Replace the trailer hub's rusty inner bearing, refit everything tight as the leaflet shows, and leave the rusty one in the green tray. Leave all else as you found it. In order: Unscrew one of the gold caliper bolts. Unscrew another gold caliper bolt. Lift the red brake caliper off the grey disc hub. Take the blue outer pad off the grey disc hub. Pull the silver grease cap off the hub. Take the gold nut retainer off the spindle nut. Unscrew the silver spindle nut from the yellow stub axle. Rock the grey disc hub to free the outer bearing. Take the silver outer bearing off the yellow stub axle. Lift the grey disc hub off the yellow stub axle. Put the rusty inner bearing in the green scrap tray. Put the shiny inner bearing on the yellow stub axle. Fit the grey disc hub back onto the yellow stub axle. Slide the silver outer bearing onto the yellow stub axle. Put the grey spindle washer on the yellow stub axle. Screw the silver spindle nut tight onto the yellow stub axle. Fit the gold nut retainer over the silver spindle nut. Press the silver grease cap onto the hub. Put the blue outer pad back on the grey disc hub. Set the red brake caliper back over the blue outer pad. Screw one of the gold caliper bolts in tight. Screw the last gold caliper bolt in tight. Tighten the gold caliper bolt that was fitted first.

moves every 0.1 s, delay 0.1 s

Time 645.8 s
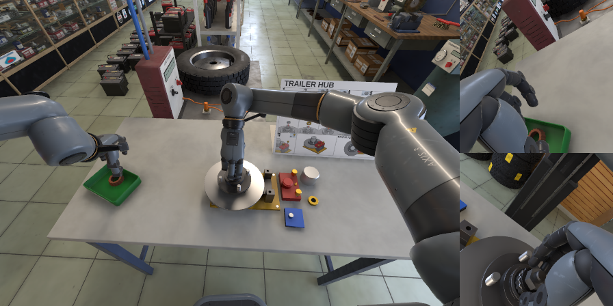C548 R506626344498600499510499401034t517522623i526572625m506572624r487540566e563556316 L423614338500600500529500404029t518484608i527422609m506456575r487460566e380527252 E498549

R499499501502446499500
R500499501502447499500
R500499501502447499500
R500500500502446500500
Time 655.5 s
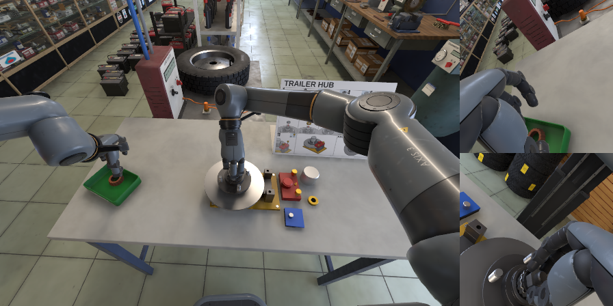C548 R506625344501600500504500400022t511531623i525566624m506572625r487541558e565557316 L423614338500600500529500404029t518484608i527422609m506456575r487460566e379527252 E498549

Rt505484501i501514500m500508500r500499506
Rt504490501i501511500m500504500
Rt503497500i500502500m500499499r500500505
Rt501501500i500496500m500497500
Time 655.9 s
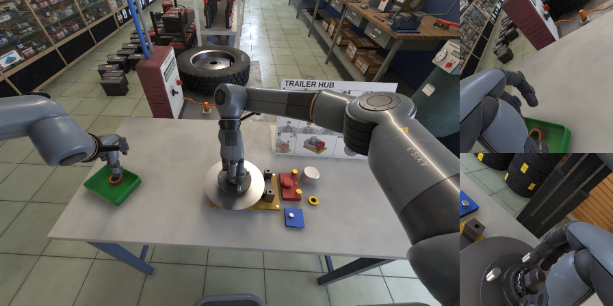C548 R506625344500600500503500400045t515517623i526579624m506580625r487540564e566557316 L423614338500600500529500404029t518484608i527422609m506456575r487460566e380527252 E498549

Rt501501500m500496500r500500502
Rm500497500r500500501
hold
Rt500499500i500501500
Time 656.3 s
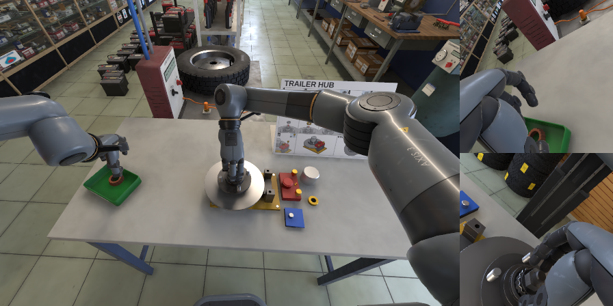C548 R506625344500600500503500400040t516518623i526575624m506576625r487540566e565557316 L423614338500600500529500404029t518484608i527422609m506456575r487460566e379527252 E498549

R503488499500498500500
R506471499500494500500
R517470497500481500500
R531484494500464500500e511477498
